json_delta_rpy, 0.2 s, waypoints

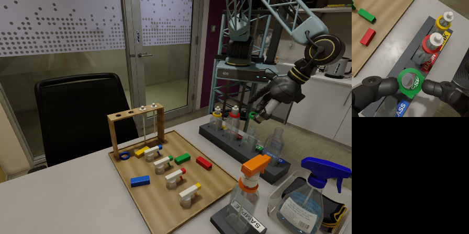R 649 110 201, -12 -46 -88, -99 10 8, 33, tips 0 -29 158, 30 95 176, 0 27 160, -30 95 176. Base. Camera 1329 19 508, -84 -29 -47, -33 94 2

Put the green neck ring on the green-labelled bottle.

{"arm": {"position": {"x": -0.4, "y": 7.4, "z": -16.2}, "rotation": {"roll": 0.3, "pitch": -0.1, "yaw": -0.1}, "grip": 0.12, "thumb": {"thumb_x": 0.0, "thumb_y": 5.7, "thumb_z": -2.2}, "index": {"index_x": 0.0, "index_y": -0.4, "index_z": 0.2}, "middle": {"middle_x": 0.0, "middle_y": -9.9, "middle_z": -4.2}, "ring": {"ring_x": 0.0, "ring_y": -0.4, "ring_z": 0.2}}}
